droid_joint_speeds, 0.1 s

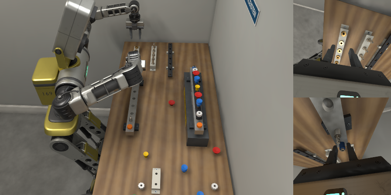R joints 104 -16 -111 81 -77 39 11, 349 248 67, 6 48 -88, -99 12 0, 29. L joints 73 91 -64 94 -89 99 -93, 351 524 131, 0 0 -100, 99 -12 0, 44. Torso joints 387. Base. Camera 354 -1013 1113, 3 70 -71, 100 -5 -2

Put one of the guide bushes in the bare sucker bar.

[0.17, 0.08, 0.20, 0.06, 0.13, 0.18, -0.05, 0.73, -0.06, 0.03, -0.04, 0.25, 0.04, -0.11, 0.22, 0.60, 0.000, 0.000, 0.000, 0.00]
